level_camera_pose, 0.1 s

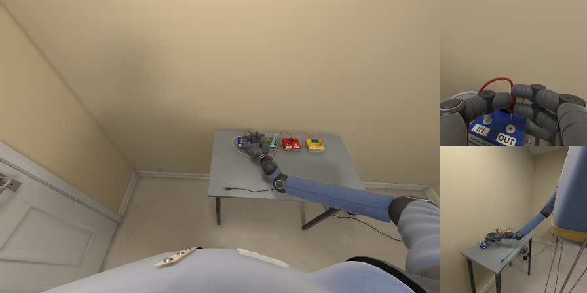R 183 808 696, -25 16 96, 97 1 25, 1, tips 0 -14 160, 15 7 161, -15 11 161. Base. Camera 905, 0 80 60, 100 0 0
R546702424475516596597501525001t500500500i500500500m500500500 B500500500

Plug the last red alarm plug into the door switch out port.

R545704424475515596597500525000t500520486i500483489m500483490
